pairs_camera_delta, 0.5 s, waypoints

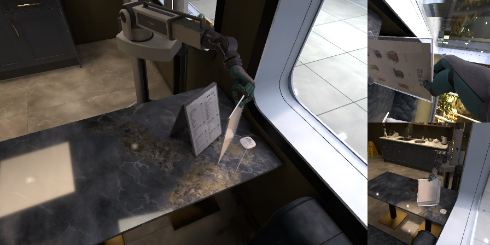R 209 -73 906, -31 95 -3, 93 29 -23, 0, tips 17 43 120, 23 58 122, 7 56 122, -8 28 65, -16 31 56. Camera 1024, 3 -67 -74

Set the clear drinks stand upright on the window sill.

position x=+125 y=-55 z=+22 rotation rx=+1.0 ry=-15.4 rz=-16.8 grip=+1 thumb thumb_x=+0 thumb_y=+26 thumb_z=-14 index index_x=-2 index_y=-14 index_z=-5 middle middle_x=-2 middle_y=-16 middle_z=-9 ring ring_x=+0 ring_y=+0 ring_z=-1 little little_x=+1 little_y=+0 little_z=+1
